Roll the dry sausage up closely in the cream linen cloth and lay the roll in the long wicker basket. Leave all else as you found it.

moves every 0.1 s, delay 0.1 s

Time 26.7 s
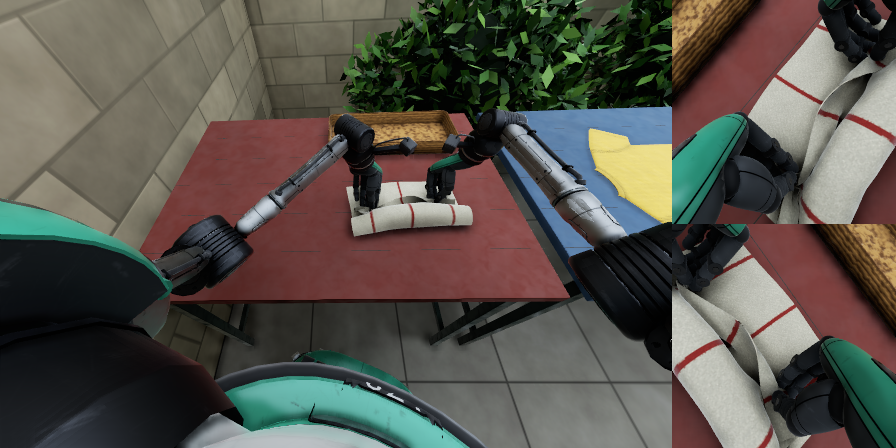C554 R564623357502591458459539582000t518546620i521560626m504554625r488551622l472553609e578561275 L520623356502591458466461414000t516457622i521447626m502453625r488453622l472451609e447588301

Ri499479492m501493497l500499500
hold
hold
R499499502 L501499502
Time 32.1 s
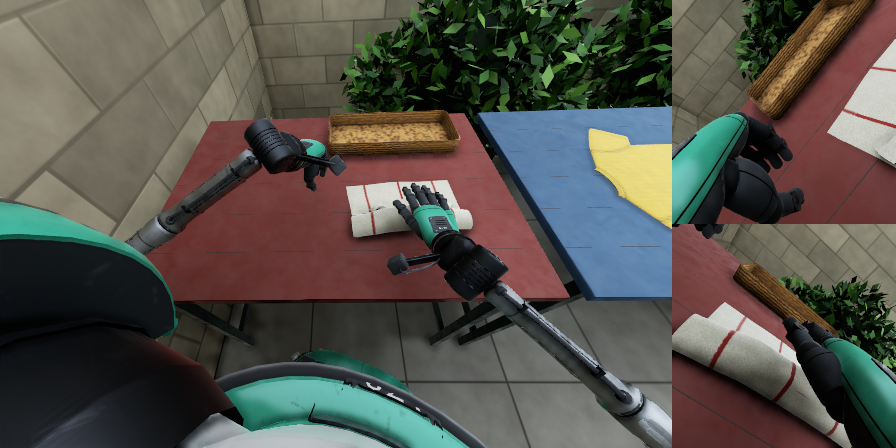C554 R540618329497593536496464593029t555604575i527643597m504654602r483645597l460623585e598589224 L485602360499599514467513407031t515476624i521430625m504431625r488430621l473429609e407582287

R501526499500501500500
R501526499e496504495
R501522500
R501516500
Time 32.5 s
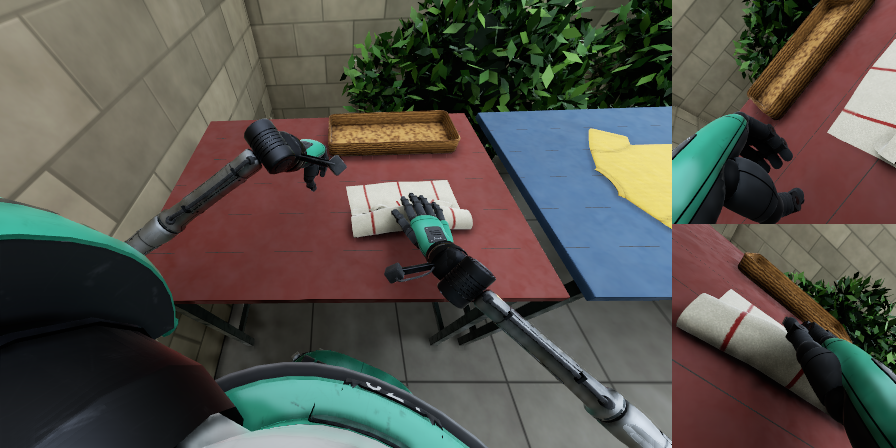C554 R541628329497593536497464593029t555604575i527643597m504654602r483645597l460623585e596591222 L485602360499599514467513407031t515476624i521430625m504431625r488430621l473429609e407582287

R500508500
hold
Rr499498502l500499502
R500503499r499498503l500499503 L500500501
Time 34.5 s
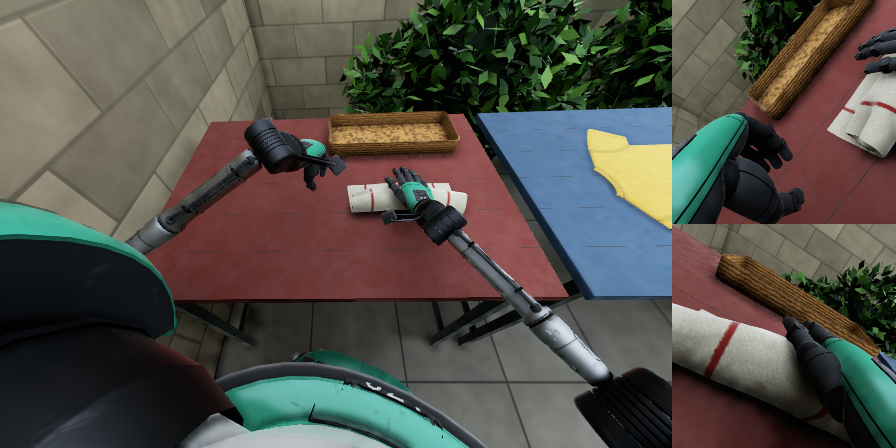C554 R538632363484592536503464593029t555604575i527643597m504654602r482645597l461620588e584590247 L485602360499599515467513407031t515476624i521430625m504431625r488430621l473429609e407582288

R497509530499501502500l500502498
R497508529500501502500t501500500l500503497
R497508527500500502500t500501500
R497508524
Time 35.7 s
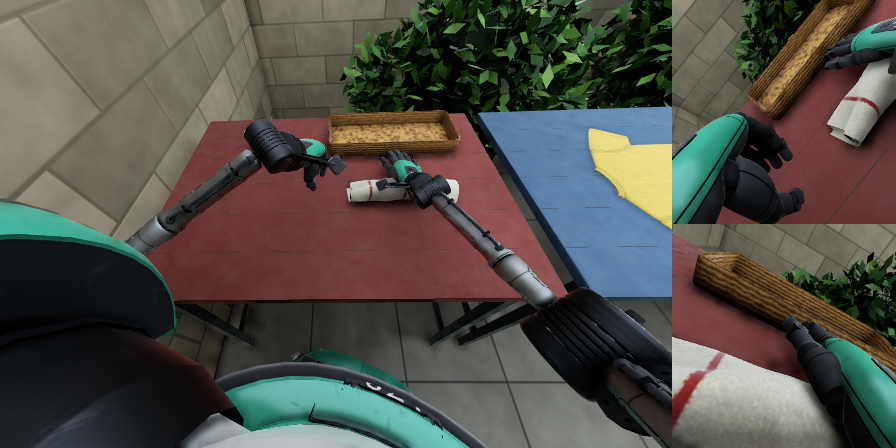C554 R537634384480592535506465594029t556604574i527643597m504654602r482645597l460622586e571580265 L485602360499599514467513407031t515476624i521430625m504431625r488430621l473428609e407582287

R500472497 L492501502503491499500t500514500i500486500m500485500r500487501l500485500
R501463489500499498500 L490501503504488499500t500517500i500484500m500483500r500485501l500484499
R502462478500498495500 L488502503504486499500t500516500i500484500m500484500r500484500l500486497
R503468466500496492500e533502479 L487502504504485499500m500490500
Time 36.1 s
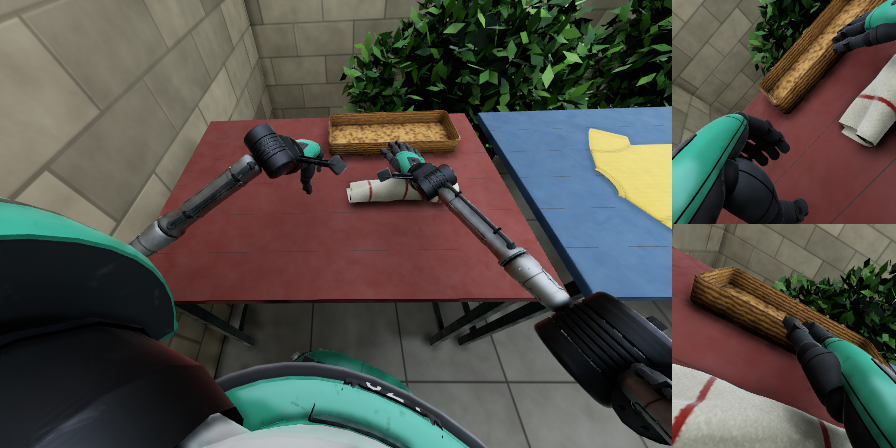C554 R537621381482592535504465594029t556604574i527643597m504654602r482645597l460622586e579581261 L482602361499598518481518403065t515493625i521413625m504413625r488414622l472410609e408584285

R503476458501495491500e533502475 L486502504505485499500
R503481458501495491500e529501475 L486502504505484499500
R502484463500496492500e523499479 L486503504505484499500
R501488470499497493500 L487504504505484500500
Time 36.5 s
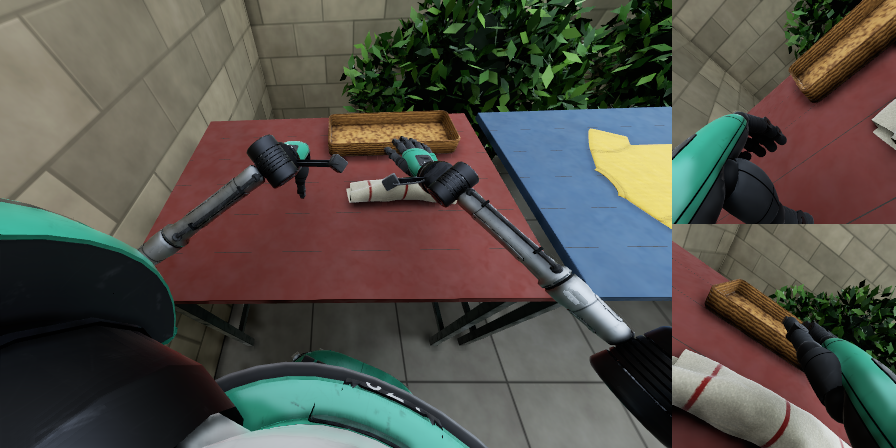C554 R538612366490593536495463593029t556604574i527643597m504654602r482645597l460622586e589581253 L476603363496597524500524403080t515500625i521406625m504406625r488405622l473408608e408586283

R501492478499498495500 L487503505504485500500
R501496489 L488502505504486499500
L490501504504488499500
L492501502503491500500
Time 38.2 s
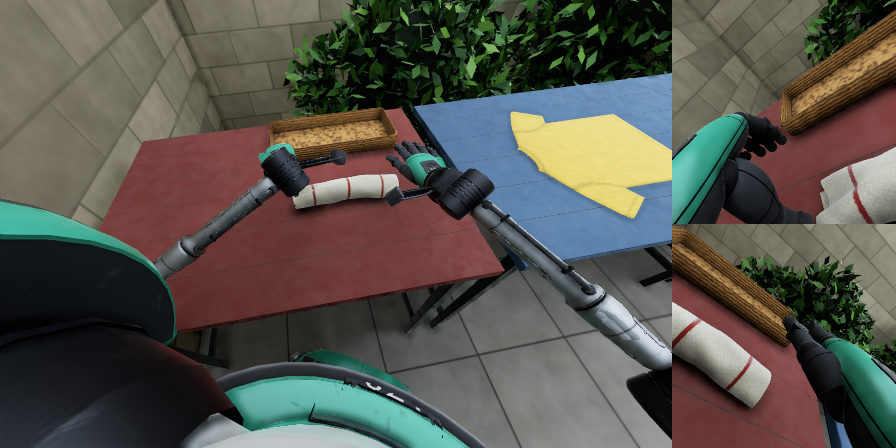C554 R539608356496593535490465593029t556604574i527643597m504654602r482645597l461622586e596581246 L468605366489595531532533411080t515500625i521406625m504406625r488405622l473408608e416590283

B512479456
B507487472
hold
hold
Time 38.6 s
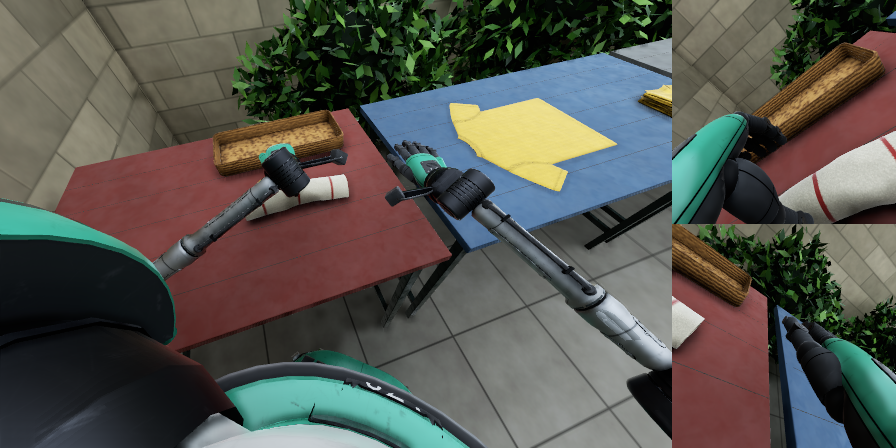C554 R539608356495593535490464593029t556604574i527643597m504654602r482645597l461622586e593581248 L468605366489594531532533411080t515500625i521406625m504406625r488405622l473408608e412590281

hold
hold
hold
hold
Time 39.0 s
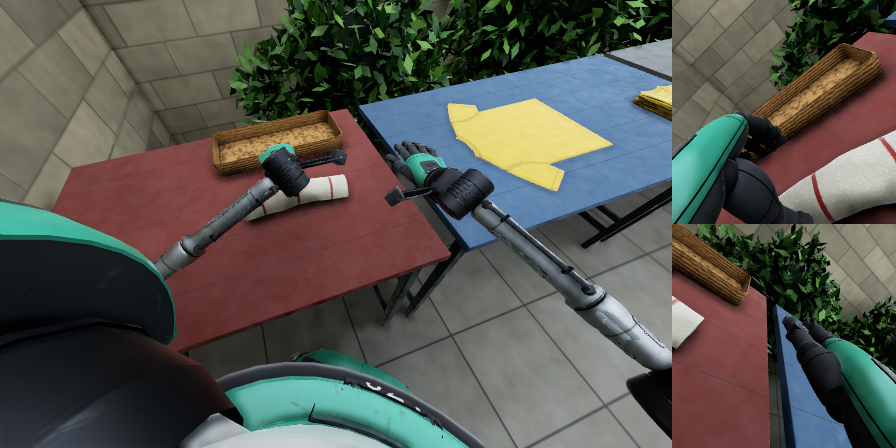C554 R539608356496593535490464593029t556604574i527643597m504654602r482645597l461622586e595581248 L468605366489594531532533411080t515500625i521406625m504406625r488405622l473408608e414590281

hold
hold
hold
hold
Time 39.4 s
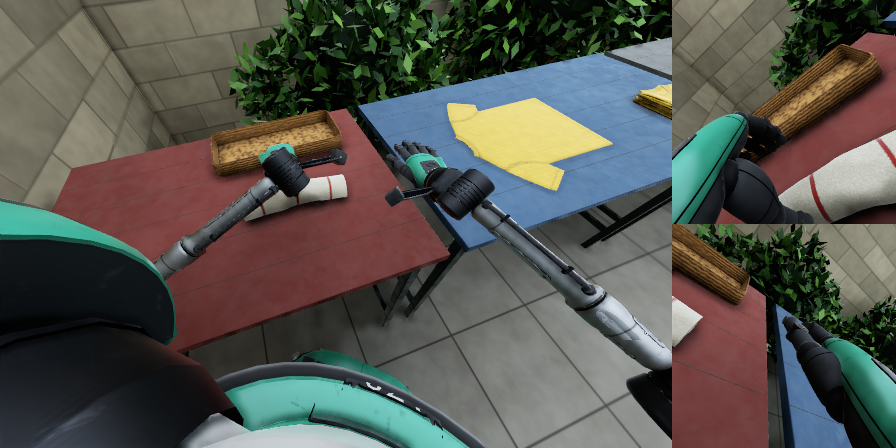C554 R539608356496593535490464593029t556604574i527643597m504654602r482645597l461622586e594581248 L468605366489594531532533411080t515500625i521406625m504406625r488405622l473408608e413590281

L499512502i500501500r500502500l499498499
L498524504t500495500i500504500m500502500
L497532504500501500500t500498500i500502500
L497532504t500496500i500503500
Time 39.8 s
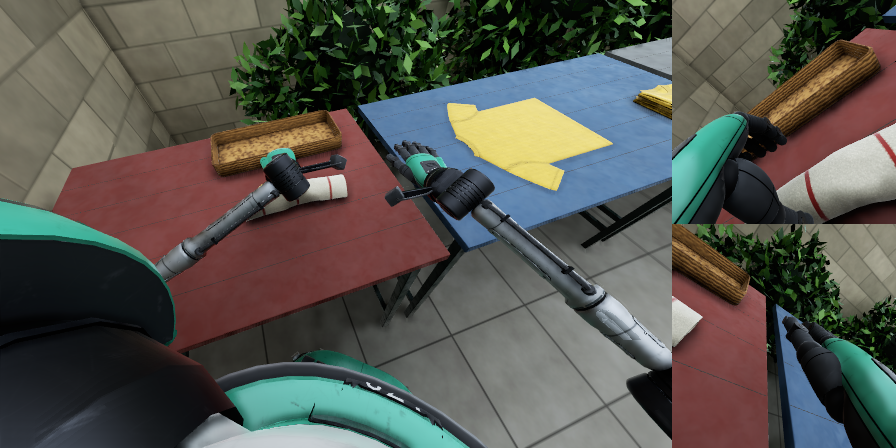C554 R539608356496593535490464593029t556604574i527643597m504654602r482645597l461622586e594581248 L467611367489595531532533411076t515498625i521408625m504407625r488407622l473409609e413591279

L497529504t500501500i500499500
L498522503
L499512502
hold
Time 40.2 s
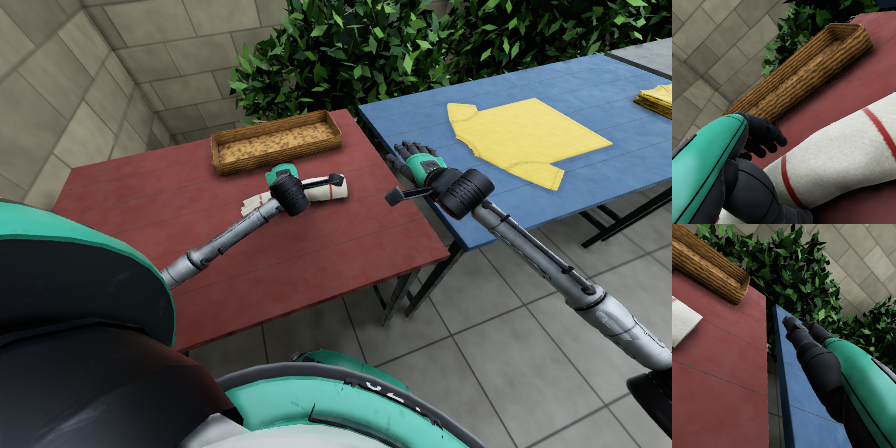C554 R539608356496593535490464593029t556604574i527643597m504654602r482645597l461622586e594581248 L466622369489595531531533411075t515498625i521408625m504408625r488407622l473410609e413592277

Lt500501500
hold
Lt500498500i500503500m500503500r500503500l499502501
Lt500492500i500509500m500508500r500508500l499508501
Lt500488500i500513500m500512500r500512500l499511500
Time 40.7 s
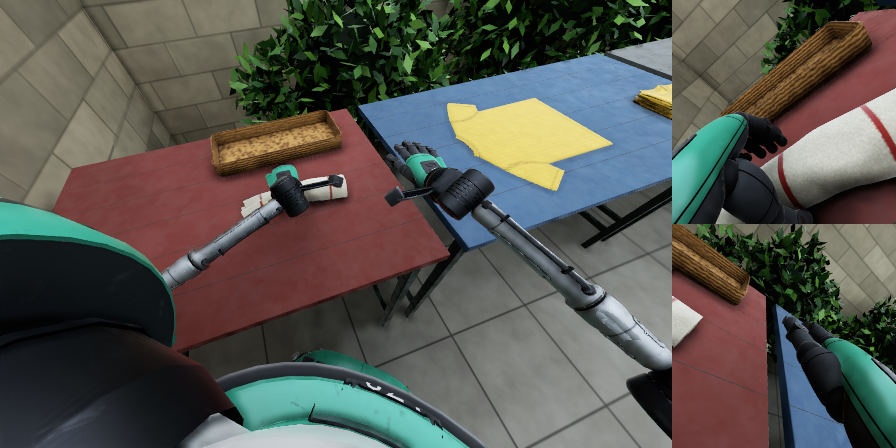C554 R539608356496593535490464593029t556604574i527643597m504654602r482645597l461622586e594581248 L466622369490595531531532411074t515498624i521409625m504409625r488409622l473411609e413592277

L500502500t500488500i500512500m500512500r500512500l500509499
Lt500489500i500511500m500511500r500511500l500502499
Lt500490500i500505500m500505500r500505500l500503500
Lt500501500i500505500m500505500r500505500
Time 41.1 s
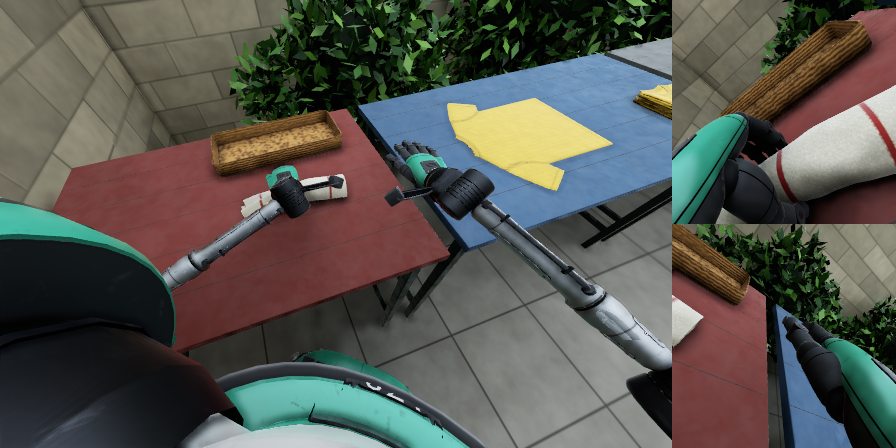C554 R539608356496593535490464593029t556604574i527643597m504654602r482645597l461622586e594581248 L466623369490595531531533411055t515491625i521421626m504421626r488421622l473421609e413592276

Lt500495499i500503499m500502499r500506500l500504500
Lt501482498i500509499m500505499l500502500
Lt502468495i500515497m500508498
Lt502465494i500518497m500510498r500505499l500501500
Lt502465493l500502500
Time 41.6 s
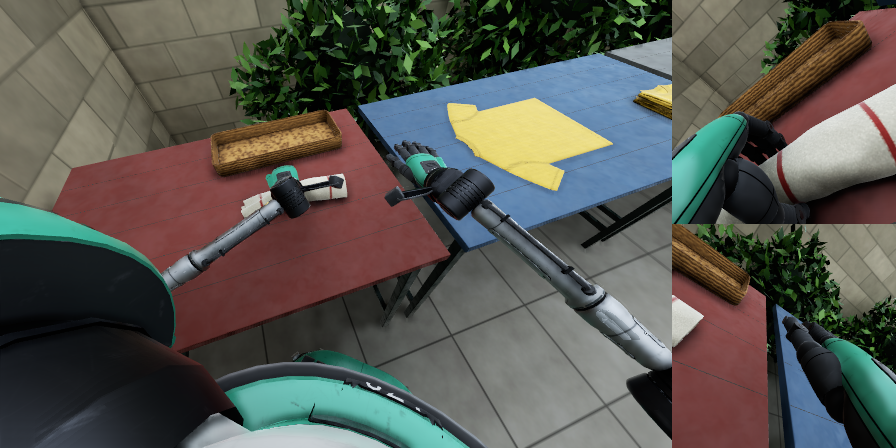C554 R539608356496593535490464593029t556604574i527643597m504654602r482645597l461622586e594581248 L466623369489594531531533411054t516491624i521422625m504422625r487423622l473425609e413592276

hold
Lm500511498
Li500519497l500501500
L500498501t502465492m500512497
L499489503i500520496l500502500e497496506
L498477505500500500500
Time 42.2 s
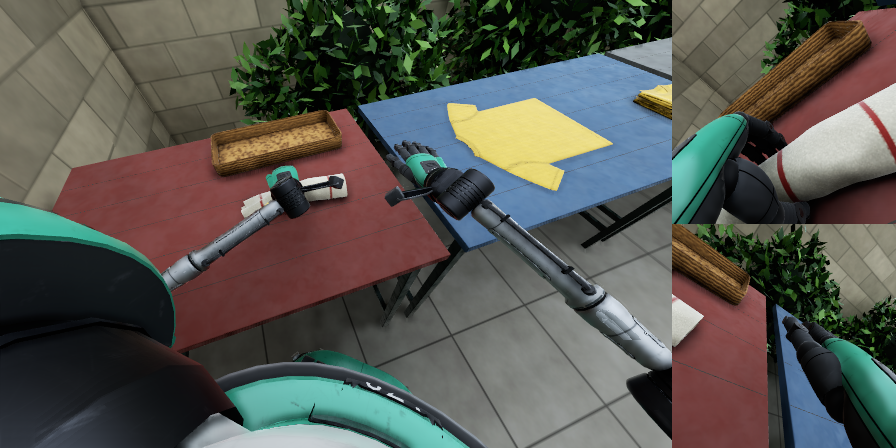C554 R539608356496593535490464593029t556604574i527643597m504654602r482645597l461622586e594581248 L466622369489595531531532411053t517490624i521421626m504422626r487423622l473427609e413592277

L497464508
L496456511t500464492
L493454519i500521496m500512497
L490457528501500500500
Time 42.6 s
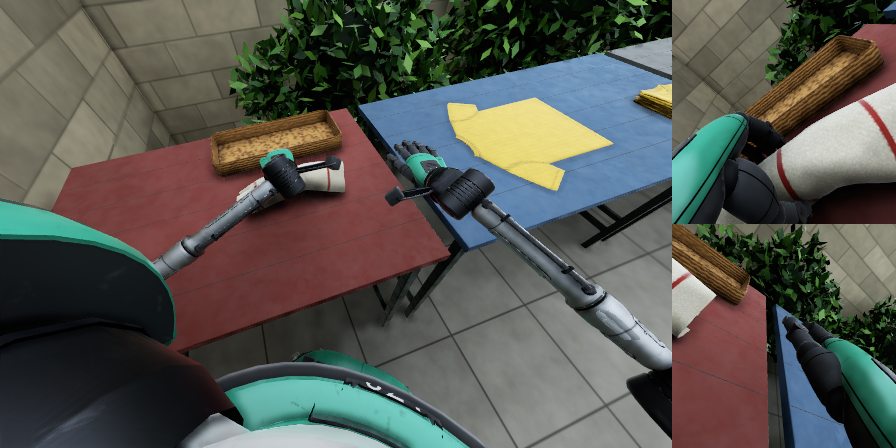C554 R539608356496593535490464593029t556604574i527643597m504654602r482645597l461622586e594581248 L465607373489595531531533411053t518490624i521421626m504422625r487423622l473428609e413589283

L487468538502501501500l500502500e503487524
L484480545502501501500m501513497e503487522
L482490549503501501500e506489520
L482496551504501501500e508490519
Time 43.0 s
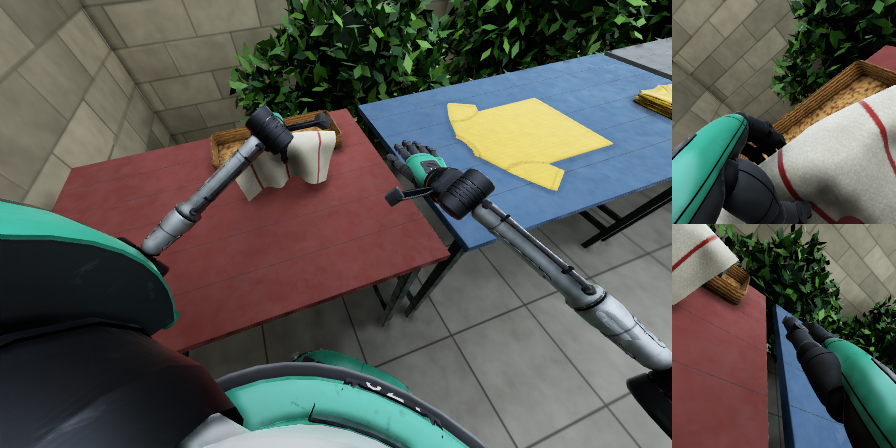C554 R539608356496593535490464593029t556604574i527643597m504654602r482645597l461622586e594581248 L458595390488594533530535411053t518490624i521422626m504423625r487423622l473428609e415584293

L482498551
L482498552504501500500
L482498552504501500500
L482499551504501501500t500464492m500512497
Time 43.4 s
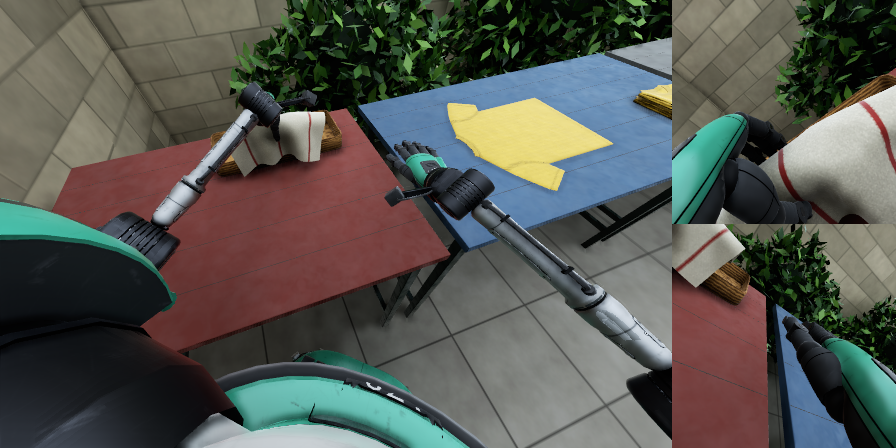C554 R539608356496593535490464593029t556604574i527643597m504654602r482645597l461622586e594581248 L450595413488592537528539412053t518490624i521422626m504423626r487424622l473428609e421579302

L483500550504501501500
L484505548504501501500
L487516540r500505499l500502500
L491527529i499520496
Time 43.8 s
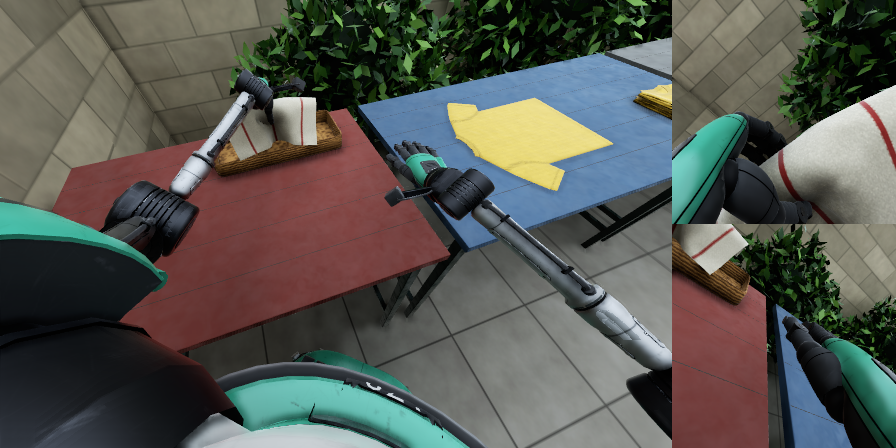C554 R539608356496593535490464593029t556604574i527643597m504654602r482645597l461622586e594581248 L443595432487591540527542413053t518490624i521422626m504423626r487424622l473428609e428573310

L496534514
L500535502500500500500
L504530490498500500500t499465492
L506522483497500499500t499465493
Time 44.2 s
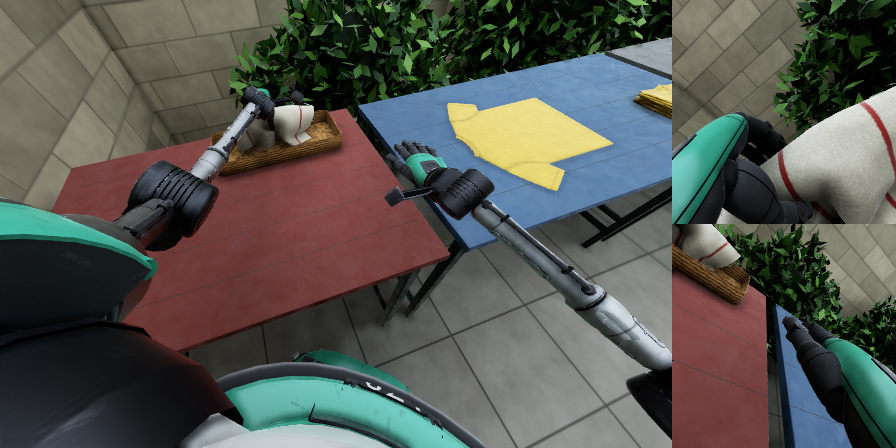C554 R539608356496593535490464593029t556604574i527643597m504654602r482645597l461622586e594581248 L441610439487591540527542413053t519490624i520422626m504423625r487425622l472429609e437571314

L506518480496500498500
L506516480495500498500
L506514484495500498500
L504512490496500499500
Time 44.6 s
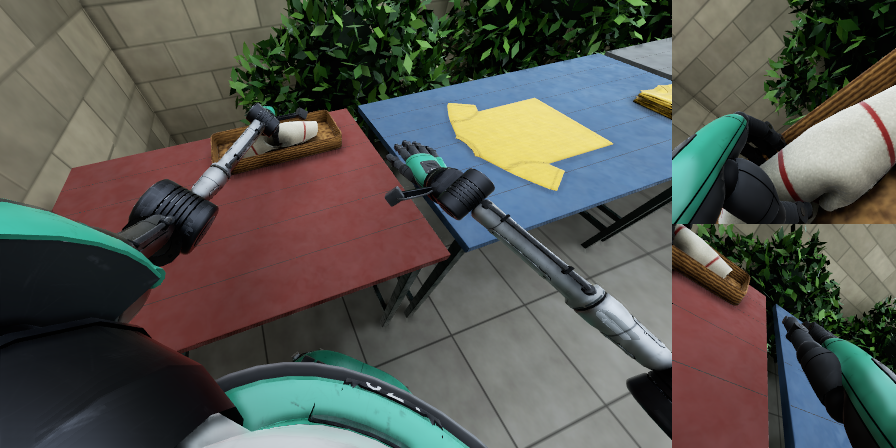C554 R539608356496593535490464593029t556604574i527643597m504654602r482645597l461622586e595581248 L444618431489593534528536411053t519490625i520422626m504423625r487425622l472429609e434577309

L502507495
L501503497
L500503498499500500500l500502500
hold
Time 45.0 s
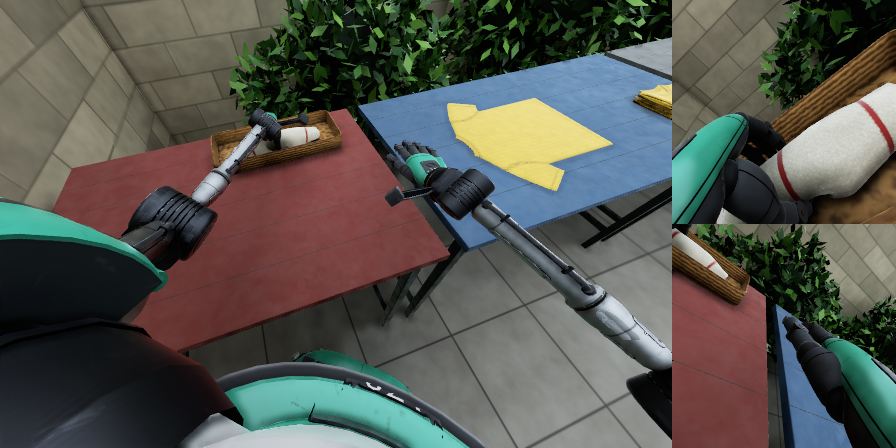C554 R539608356496593535490464593029t556604574i527643597m504654602r482645597l461622586e594581248 L444620429490594532528534410053t519490624i520422626m504423625r487425622l472429609e433577309

hold
L500502500
Lt498470495i500516497m501508498r501502499l500499500
Lt497486499i501504500m501499500r501494500l499491501
L500499499t496502500i501492500m500490500r501487500l500484501
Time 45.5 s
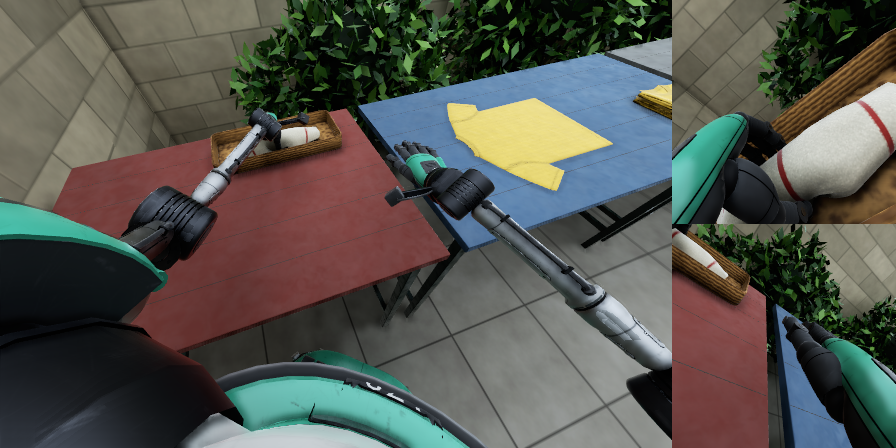C554 R539608356496593535490464593029t556604574i527643597m504654602r482645597l461622586e594581248 L444620429490594531528533410053t519490624i520421626m504423626r487424622l472429609e434577309

L500489498t496506500i501490500m500488500r500487500l500482499e493497500
L500476498t497508500i500491499m500490499l501489498e489496500
L502465495t499505500i500495500m500496500
L503461491i500499500
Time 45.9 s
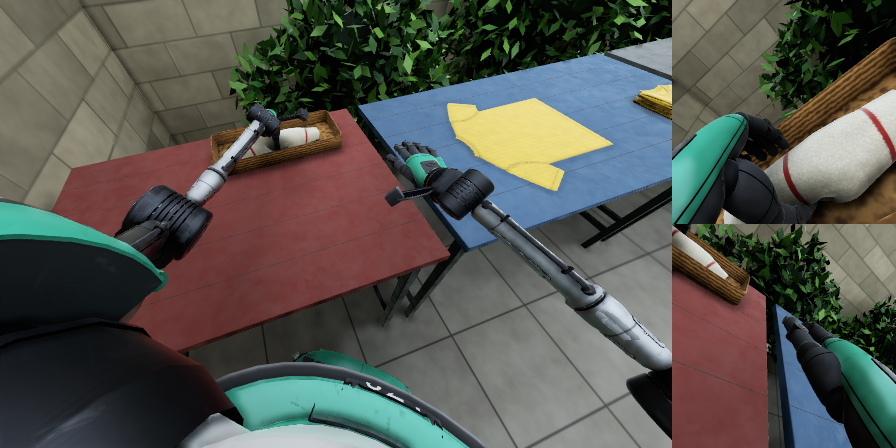C554 R539608356496593535490464593029t556604574i527643597m504654602r482645597l461622586e594581248 L445614428490594531528533410070t515495625i521410625m504410625r487411622l472410609e430576309

L507461482
L511467472i500501500
L514474464
L516480459
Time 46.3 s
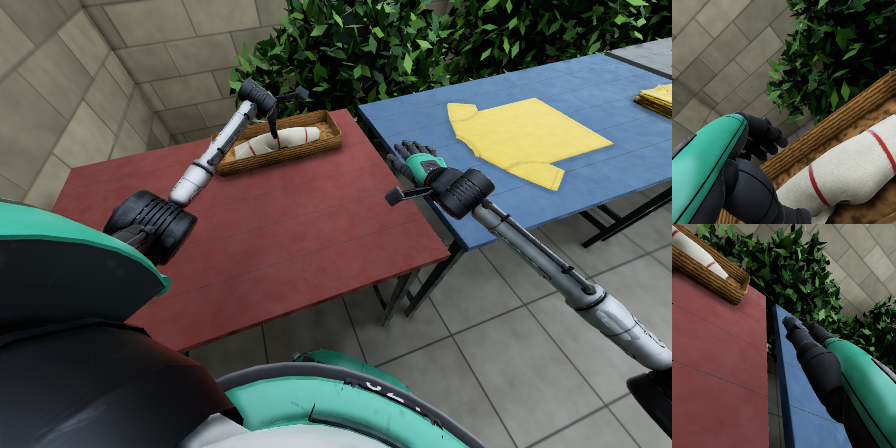C554 R539608356496593535490464593029t556604574i527643597m504654602r482645597l461622586e594581248 L448598419490594532528533410071t514496625i521410626m504410626r487410622l472409609e423578304

L517483458
L517485459e487505487
L515486463e490503490
L513488468e494503492
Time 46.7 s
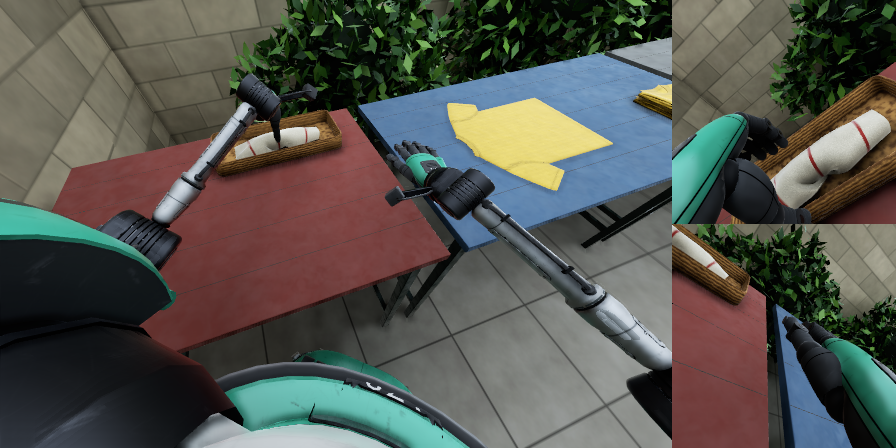C554 R539608356496593535490464593029t556604574i527643597m504654602r482645597l461622586e594581248 L456591401490594532528533410071t515496625i521411626m504411626r487410622l472409609e417581298

L511490475e496502495
L508492481
L505496489
hold
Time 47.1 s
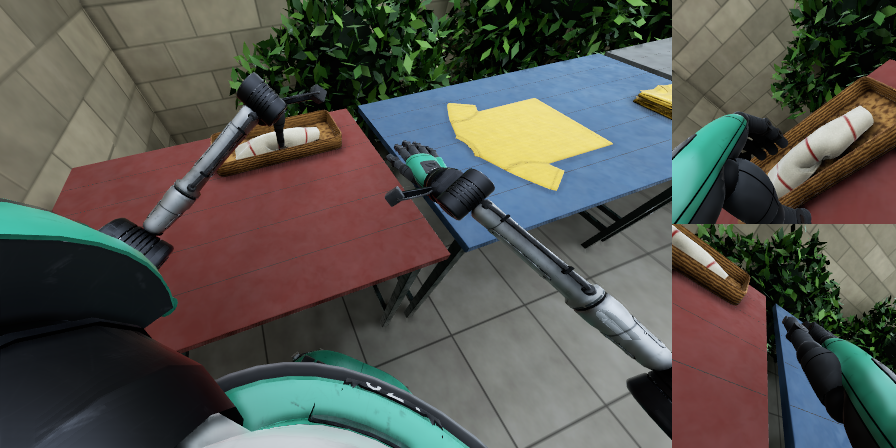C554 R539608356496593535490464593029t556604574i527643597m504654602r482645597l461622586e594581248 L460587392490594532528533410071t515496625i521411626m504411626r487410622l472409609e416582296

hold
hold
hold
hold
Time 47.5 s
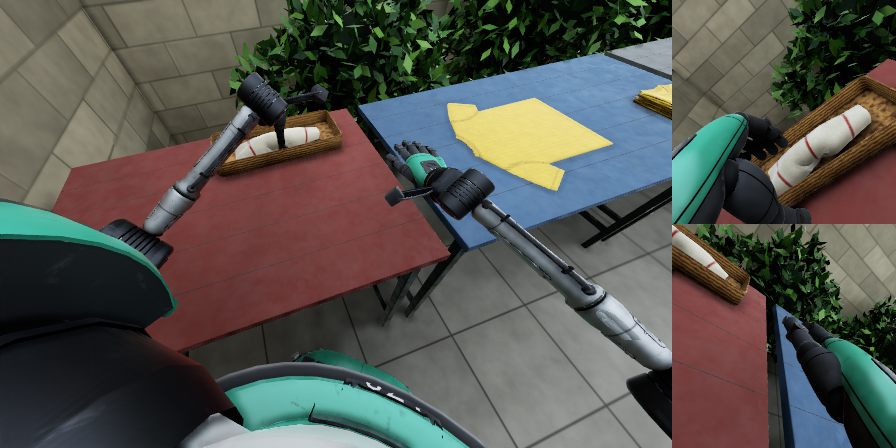C554 R539608356496593535490464593029t556604574i527643597m504654602r482645597l461622586e594581248 L460587391490594531528533410071t515496625i521411626m504411626r487410622l472409609e416582296

hold
hold
hold
hold
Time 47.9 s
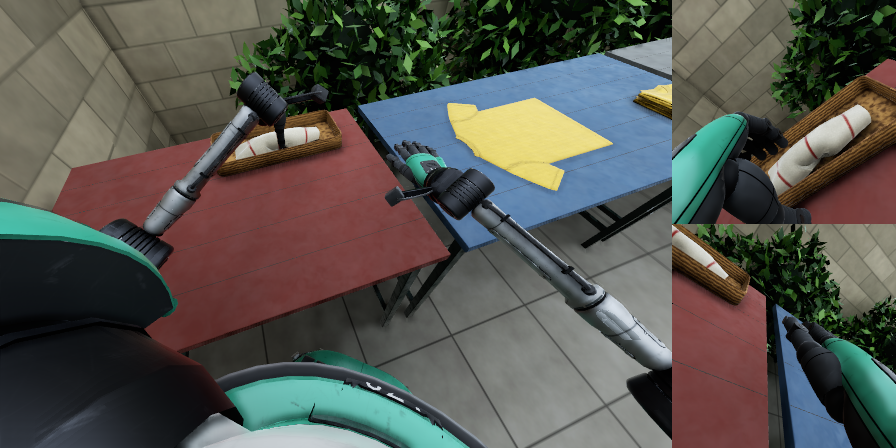C554 R539608356496593535490464593029t556604574i527643597m504654602r482645597l461622586e594581248 L460587391490595531528533410071t515496625i521411626m504411626r487410622l472409609e416582296

done
